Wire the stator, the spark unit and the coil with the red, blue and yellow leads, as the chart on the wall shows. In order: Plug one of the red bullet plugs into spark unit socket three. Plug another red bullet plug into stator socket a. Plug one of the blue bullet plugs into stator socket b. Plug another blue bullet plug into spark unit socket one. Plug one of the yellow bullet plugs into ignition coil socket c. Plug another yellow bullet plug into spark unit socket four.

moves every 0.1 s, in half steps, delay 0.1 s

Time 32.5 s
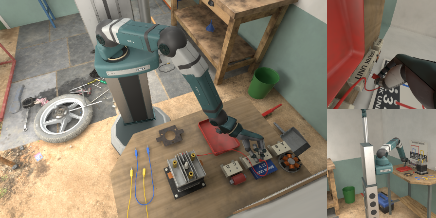C555 R591686313524545414597489522000t516538624i516559627m506545563e505593382

Rt501517493i503480492
Rt501520492i504478491
Rt501518493i503481493
Rt501519493i503480492
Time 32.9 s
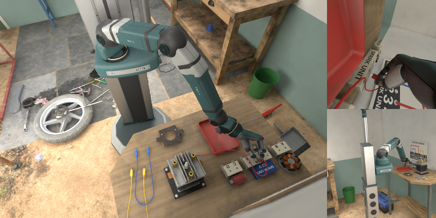C555 R591686313524545414597489522000t516538624i516558626m506545563e505593382

Rt501520492i503479491
Rt501517494i504481493
Rt501520492i504479491
Rt500518493i503481493
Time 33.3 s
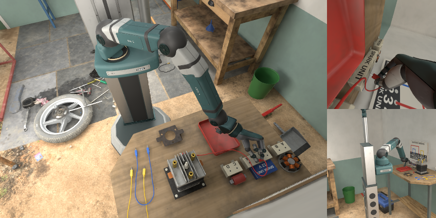C555 R591686313524545414597489522000t516538624i516558626m506545563e505593382

Rt501519492i501478491
Rt502521491i501476490
Rt503523490i504474488
hold
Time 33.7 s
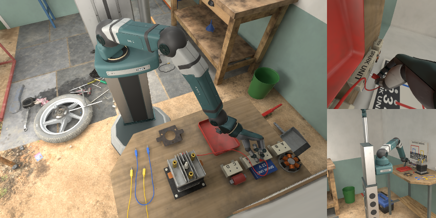C555 R591686313524545414597489522000t515539624i518559627m506545563e505593382

Ri503473488
hold
hold
hold
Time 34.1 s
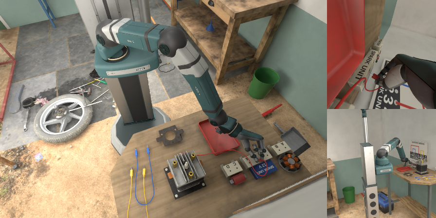C555 R591686313524545414597489522000t515539624i516558626m506545563e505593382

R500500502
R498500506t503520492i504477490
R497502510t503518493i504479492
R497502512502500500500t502516494i503481493
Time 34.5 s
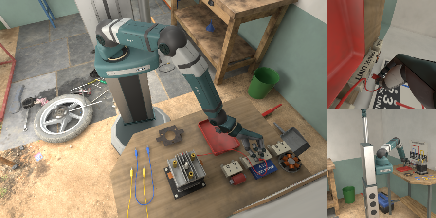C555 R591686314525545414597489522000t516539624i517558627m506545563e505593382

R499500508514502503500t501515495
R500498504528508506500t501514495i499482493
R502494500543514507500t502512496i500485495
R504492496553520507500t502508498i500490497
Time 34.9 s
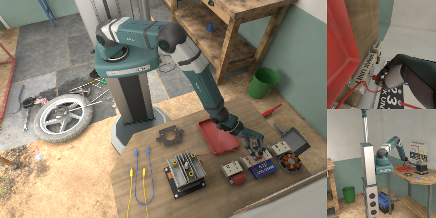C555 R591687315520558421598489517000t515538624i516558626m506545563e505590383

R504492494554526503500t502507498i501491497m500500501
R504492494554532501500t502509497i501490497
R506492494554536497500t502508498i501492498
R504494494552540493500m500499502
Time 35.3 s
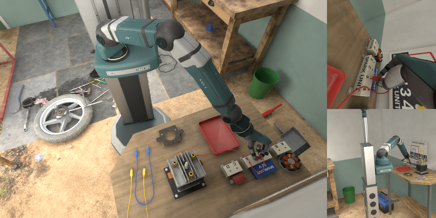C555 R591686315505586449599489490000t516537625i516558626m507545563e504587382

R502496494545542489500
R502498494539542485500
R500500494533538484500
R500500494527532486500t500507498i502490497m500500501
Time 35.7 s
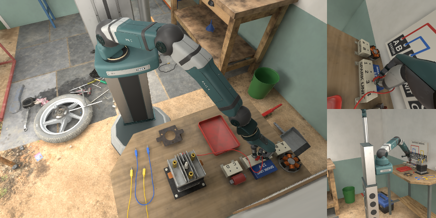C555 R591686315502598479589489457000t516537625i516558627m507544565e503590380

R500502498515520491500
hold
hold
R500500500
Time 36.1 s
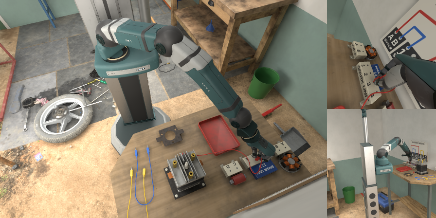C555 R591686314506599489583489445000t515537625i516558627m507544566e503591379

hold
hold
hold
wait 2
R498498500504504498500t500509497i501489496
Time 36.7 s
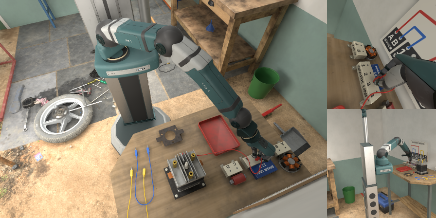C555 R591686314506599488583489445000t515537625i516558627m507544566e503591379

R498498498506508498500t501514495i502484494
R498500498504506498500t502517494i503481493m500500499
R500504500m500501498
R500508502
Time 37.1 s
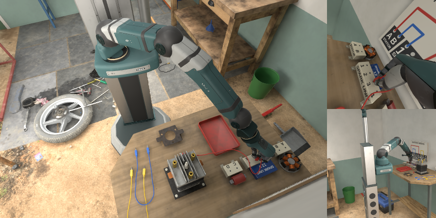C555 R591686314507599491581489442000t514537625i516557626m507544566e503591379

R498512502m500501498
R498514502
R498514502t503521492i504479491
R498514502t503524491i504476490
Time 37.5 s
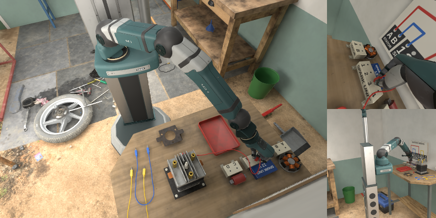C555 R591688314507599491581489442000t514537625i516557626m507545563e503592379

R498516502t504526489i505473487
R498516502t504529487i506470485
Rt505532485i506467483
Rt505533484i506466482
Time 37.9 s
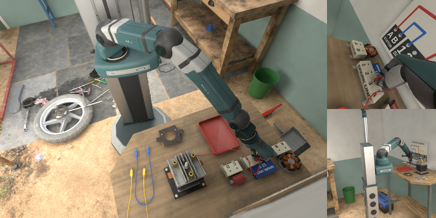C555 R591688314507599491581488442000t514538624i517557626m507545563e503593379

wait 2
R498506500t505531485i506467483
R500500500
R500496500t505530486i506468484
R500494500
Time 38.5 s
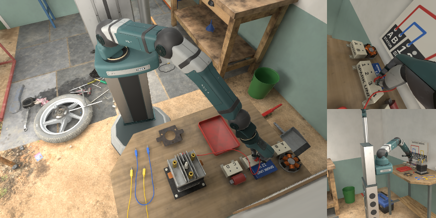C555 R591688314507599491581489442000t513538624i516557626m507545563e503592379

R500494500t504524490i504474488m500500499
Rt504525490i505474488
Rt505528488i505471486
Rt505530486i505469484
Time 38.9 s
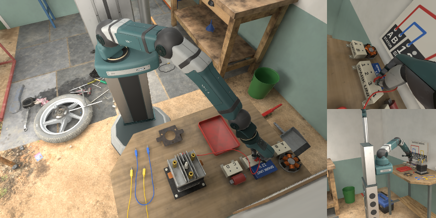C555 R591688314507599491581489442000t514537625i517557626m507546562e503592379

Rm500500501
R500498500t504522491i504477490m500499503
R500500500t503506497i501494496m500497505
Rt502495500i499505499m500499507
Rt502493500i499507499
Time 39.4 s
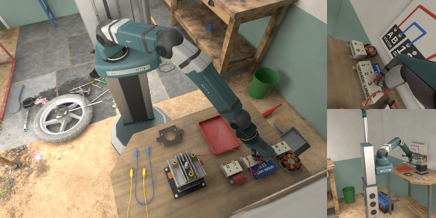C555 R591688314507599491581489442000t513536625i516557626m507544565e503592379

Ri499507500m500500505
Rm499500505
Rt500499500i500501500m499500505
Rm499501506
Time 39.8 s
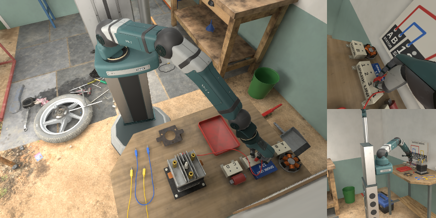C555 R591688314507599491581489442008t515530625i515563625m507544571e503592379

Ri500499500m500501505
hold
hold
Rm500500501
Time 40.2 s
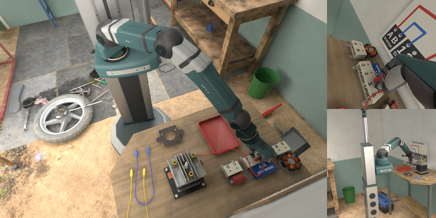C555 R591688314507599491581489442009t515530625i515563625m506544578e503592379

R502494506t500497500i500503500
R513480519500496500500
R520460531500494500500m500500499
R518438537500494500500
R497432546502496500500m500499498
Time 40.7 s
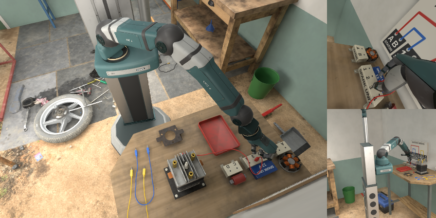C555 R594684318507599491582489444012t515527625i516566625m506544578e503589381

R456446557506502498500m500499498
R424466563508508495500m500499498
R408480566508510497500m500500498
R402490564510510497500m500500498
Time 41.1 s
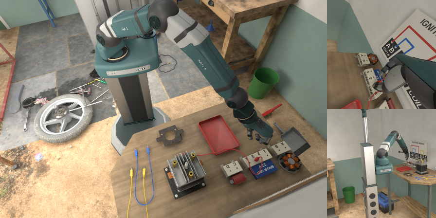C555 R586672330509599494581489442012t515527625i516566625m506543576e498570387

R400492565510512497500
R400492563510512497500
R400492563508512497500
R402492562508512497500
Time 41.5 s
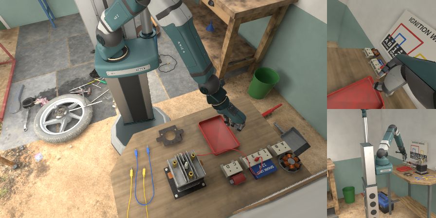C555 R567670342511599498576490436012t515527625i516566625m506544575e487553394

R402492562510512497500
R408494560510512497500
R421494551508510499500
R436496540506508500500
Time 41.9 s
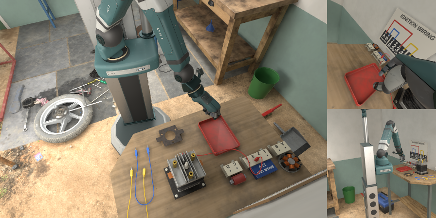C555 R543668358515599504569492428012t515527625i516566625m506544574e477543401

R452498529504506500500
R469498518
R489498509502502500500
R498500502
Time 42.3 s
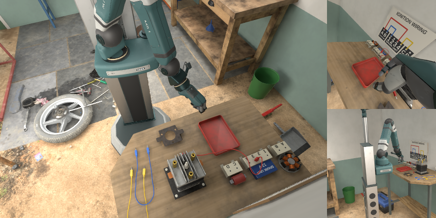C555 R532667365516599506566494425012t515527625i516566625m506544574e471538404

hold
hold
B500500499
B500500495
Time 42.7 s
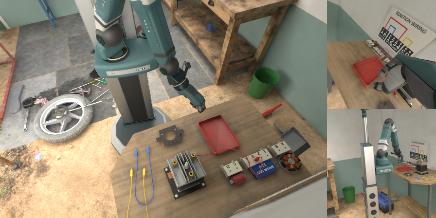C555 R532667365516598506566494425012t515527625i516566625m506544574e471538405

B500500488
B500500480
B500500473
R500498498 B500500467
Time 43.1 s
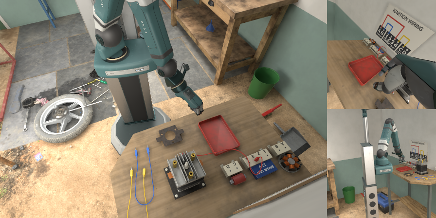C555 R530667362517598506563494423012t515527625i516566625m506544574e470538403

B500500462
B500500456
R498500500 B500500450
B500500445
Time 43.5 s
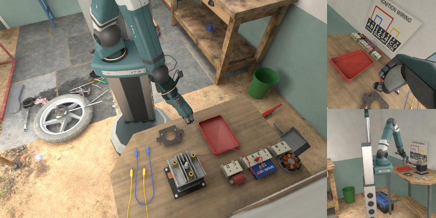C555 R517667349517598503552494415012t515527625i516566625m506544574e464538400

B500500440
B500500436
B500500431
R498500498 B500500427
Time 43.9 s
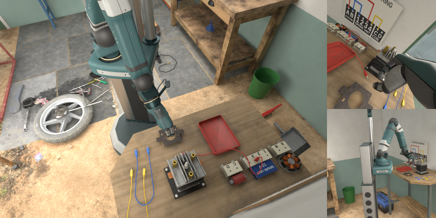C555 R498667336517598500535494407012t515527625i516566625m506544574e456538395

B500500424
B500500423
B500500420
B500500418
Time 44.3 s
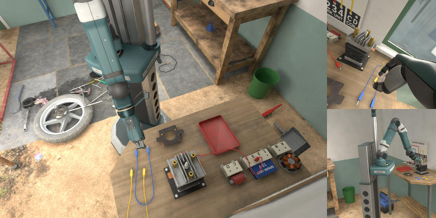C555 R471667324517598496512494401012t515527625i516566625m506544574e444538392

B500500417
R498500500500500500500 B500500417
B500500417
B500500417
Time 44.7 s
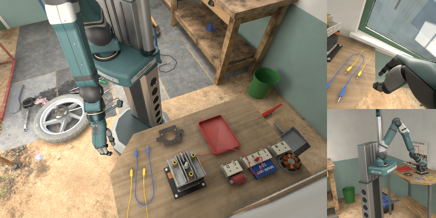C555 R439667319515598492486494401012t515527625i516566625m506544574e430538391

B500500418
B500500421
B500500423
B500500425
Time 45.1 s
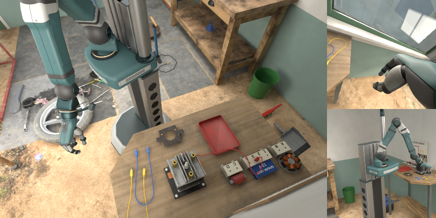C555 R407667322513598488462494408012t515527625i516566625m506544574e417538394

R500500500 B500500429
B500500432
B500500436
B500500441
